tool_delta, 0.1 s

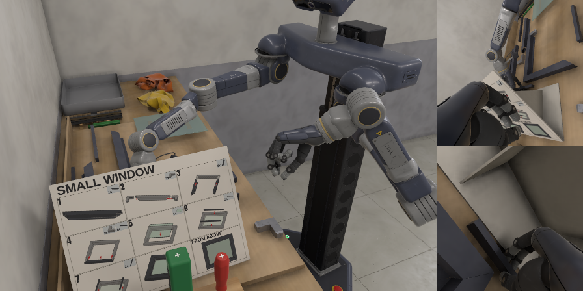R -225 713 752, -34 94 -11, 44 5 -90, 7, tips 16 37 123, 24 60 125, 6 57 125, -10 42 56, -22 41 51. L 144 490 691, -34 90 -26, 81 15 -56, 5, tips 15 -37 125, 24 -57 125, 6 -57 125, -10 -41 66, -21 -39 59. Base. Camera 749, 0 51 86, 100 1 0

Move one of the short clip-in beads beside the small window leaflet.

R501499502500500500493t500511496i499495498m500493497r499500501l501499501 L500500500500500500501t500501500i500500499m500500499r500500500l500500500 B500500500
